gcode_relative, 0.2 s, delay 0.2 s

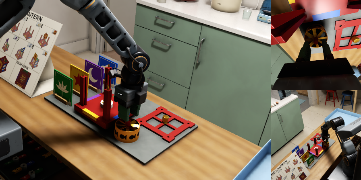R 489 -208 98, 0 1 -100, 100 1 0, 36. Base. Camera -194 -771 661, 69 55 -47, 66 -74 10

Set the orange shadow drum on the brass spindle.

G91 G1 X-0.1 Y0.0 Z-7.2
